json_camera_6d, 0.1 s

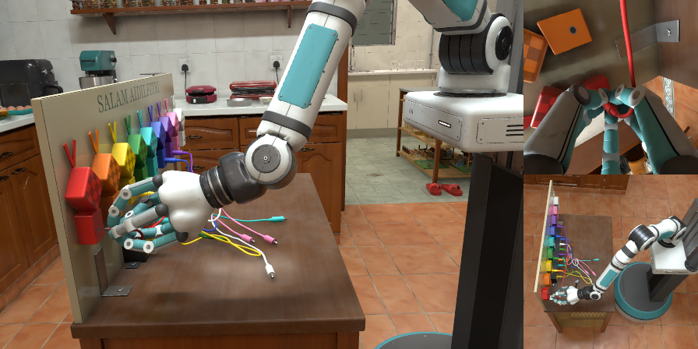R -214 86 618, -91 41 12, 13 54 -83, 5, tips 0 -11 146, 8 -3 144, 5 8 144, -6 10 147, -16 -4 145. Base. Camera 1184, -4 -96 -28
{"arm": {"position": [-0.214, 0.086, 0.618], "rotation": [0.405, 0.736, 0.542, 0.129, 0.541, -0.831], "gripper": 0.005, "thumb": [0.000, -0.011, 0.146], "index": [0.008, -0.003, 0.144], "middle": [0.005, 0.008, 0.144], "ring": [-0.006, 0.010, 0.147], "little": [-0.016, -0.004, 0.145]}, "base": [0.000, 0.000, 0.000]}

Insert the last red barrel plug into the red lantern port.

{"arm": {"position": [-0.219, 0.087, 0.618], "rotation": [0.416, 0.734, 0.536, 0.123, 0.539, -0.833], "gripper": 0.041, "thumb": [0.000, 0.021, 0.119], "index": [-0.030, 0.010, 0.104], "middle": [-0.018, -0.024, 0.105], "ring": [0.020, -0.028, 0.102], "little": [0.022, 0.007, 0.109]}, "base": [0.000, 0.000, 0.000]}
